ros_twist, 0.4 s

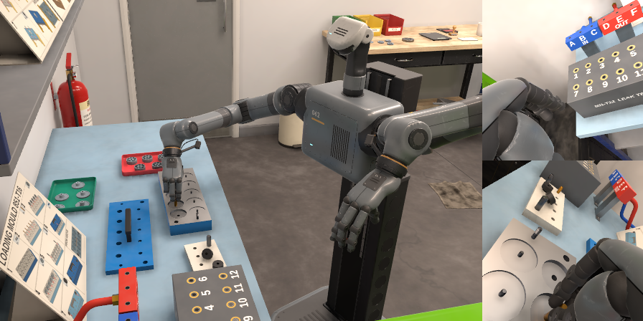R 516 -306 68, 7 5 -100, 50 87 8, 0, tips 17 37 123, 24 52 125, 6 54 124, -13 42 57. L 424 404 330, -1 0 -100, -100 -7 1, 96, tips 17 13 122, 29 -106 123, 6 -107 125, -18 -107 121. Base. Camera 1100 965 928, -49 -74 -46, -83 55 1

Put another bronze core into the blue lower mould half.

right_twist: {linear: {x: 0.001, y: -0.002, z: -0.024}, angular: {x: 0.00, y: 0.00, z: 0.00}}
right_gripper: {position: 0.000}
right_thumb: {thumb_x: 0.000, thumb_y: 0.000, thumb_z: 0.000}
right_index: {index_x: 0.000, index_y: 0.000, index_z: 0.000}
right_middle: {middle_x: 0.000, middle_y: 0.000, middle_z: 0.000}
right_ring: {ring_x: 0.000, ring_y: 0.000, ring_z: 0.000}
left_twist: {linear: {x: 0.000, y: 0.000, z: 0.000}, angular: {x: 0.00, y: 0.00, z: 0.00}}
left_gripper: {position: 0.096}
left_thumb: {thumb_x: 0.000, thumb_y: 0.000, thumb_z: 0.000}
left_index: {index_x: 0.000, index_y: 0.000, index_z: 0.000}
left_middle: {middle_x: 0.000, middle_y: 0.000, middle_z: 0.000}
left_ring: {ring_x: 0.000, ring_y: 0.000, ring_z: 0.000}
cmd_vel: {linear: {x: 0.000, y: 0.000}, angular: {z: 0.000}}
